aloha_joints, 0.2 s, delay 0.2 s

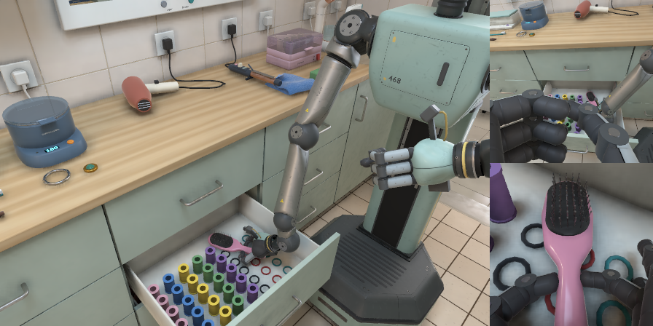R joints 34 7 -88 29 -29 -69 -115, 469 -310 13, 20 -74 -65, -88 -42 21, 18, tips 0 -21 128, 23 78 146, 0 15 131, -23 78 145. L joints 51 53 -26 114 -68 21 147, 522 103 655, 17 -89 -42, -98 -9 -19, 0, tips 0 0 145, 23 -11 108, 0 -11 108, -23 -11 108. Torso joints 592. Camera 1073 338 1040, -56 -59 -58, -73 68 1
[0.891, 0.923, -0.452, 1.987, -1.190, 0.371, 2.563, 0.00, 0.000, 0.000, 0.145, 0.023, -0.011, 0.108, 0.000, -0.011, 0.108, -0.023, -0.011, 0.108, 0.588, 0.115, -1.537, 0.510, -0.504, -1.207, -2.009, 0.14, 0.000, -0.021, 0.128, 0.023, 0.078, 0.146, 0.000, 0.015, 0.131, -0.023, 0.078, 0.145, 0.592]

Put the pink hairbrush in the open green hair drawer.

[0.892, 0.922, -0.452, 1.986, -1.190, 0.371, 2.563, 0.00, 0.000, -0.001, 0.145, 0.023, -0.011, 0.109, 0.000, -0.011, 0.108, -0.023, -0.011, 0.109, 0.586, 0.112, -1.539, 0.501, -0.500, -1.202, -2.013, 0.17, 0.000, -0.023, 0.128, 0.023, 0.078, 0.146, 0.000, 0.017, 0.131, -0.023, 0.078, 0.145, 0.592]
